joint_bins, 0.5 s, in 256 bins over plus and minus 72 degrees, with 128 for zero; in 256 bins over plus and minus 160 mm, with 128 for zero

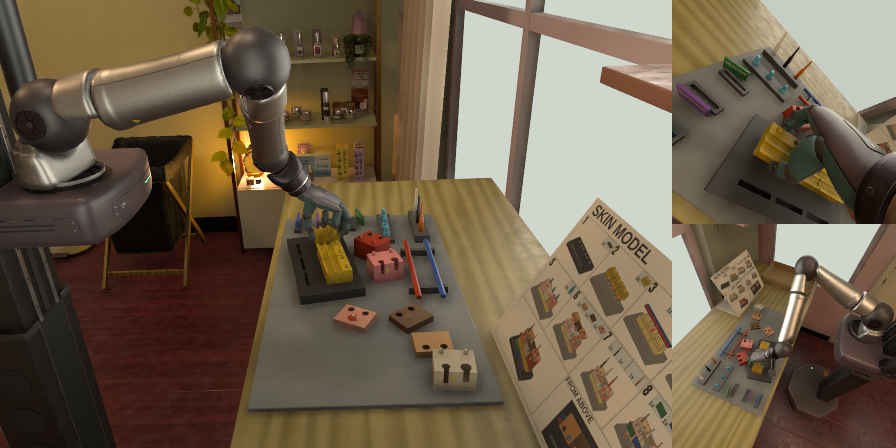R joints 7 78 52 108 45 -56 -67, 479 262 65, -1 0 -100, 98 20 -1, 47, tips 16 15 124, 23 78 125, 7 78 125, -10 43 56, -22 42 51. Torso joints 858. Base. Camera 516 -834 615, -1 90 -43, 100 -1 -4

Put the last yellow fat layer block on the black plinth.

127 130 126 127 126 129 129 87 128 128 128 128 128 128 128 128 128 128 128 128 128 128 128 128 128 128 128
